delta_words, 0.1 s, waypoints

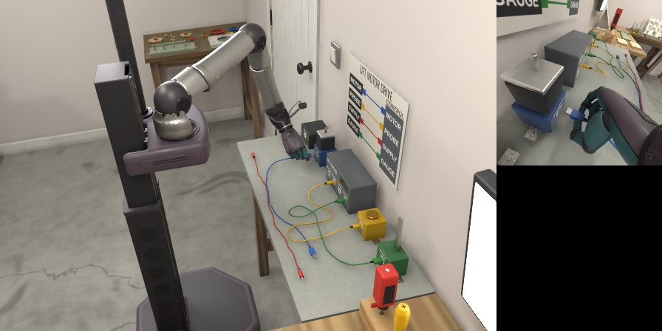R 161 1011 1514, 40 91 7, 18 0 -98, 5, tips 19 33 106, 18 60 108, 6 46 62, -10 43 56, -22 42 50. Base. Camera 1044, -4 56 83, 100 7 0

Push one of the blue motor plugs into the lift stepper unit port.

R right 1 away 1 ccw 1 close 5t500506496i502491495m500499501r500500500l501500500 B500500500
